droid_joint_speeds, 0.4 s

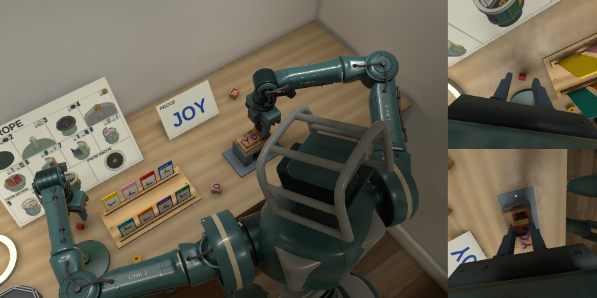R joints 112 23 -101 102 -70 85 -28, 413 -49 125, -2 0 -100, -97 -22 2, 29. L joints 94 89 -90 90 91 -94 -26, 374 551 64, 0 -1 -100, -46 -89 1, 42. Torso joints 256. Base. Camera -296 340 1242, 51 -19 -84, -37 -93 -1

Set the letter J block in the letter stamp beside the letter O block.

[-0.02, -0.02, -0.08, 0.03, -0.04, -0.09, 0.01, 0.99, 0.00, 0.00, 0.00, 0.00, 0.00, 0.00, 0.00, 0.62, 0.000, 0.000, 0.000, 0.000]
